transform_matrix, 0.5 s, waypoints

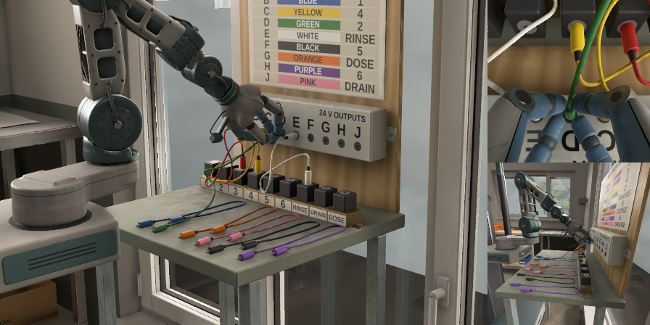R 628 -13 157, 77 1 -64, 45 71 54, 16, tips 0 -17 158, 18 0 157, 0 18 157, -18 0 158. Base. Camera -643 -1367 523, 64 73 -23, 75 -66 -2
matrix: -0.462 0.445 0.767 0.628 0.703 0.712 0.010 -0.013 -0.541 0.543 -0.642 0.157; gripper: 0.016; thumb: 0.000 -0.017 0.158; index: 0.018 0.000 0.157; middle: 0.000 0.018 0.157; ring: -0.018 0.000 0.158
base: 0.000 0.000 0.000

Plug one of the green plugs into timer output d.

matrix: -0.463 0.446 0.766 0.640 0.703 0.712 0.010 -0.012 -0.541 0.543 -0.642 0.156; gripper: 0.000; thumb: 0.000 0.011 0.140; index: -0.022 0.000 0.129; middle: 0.000 -0.021 0.129; ring: 0.023 0.000 0.129
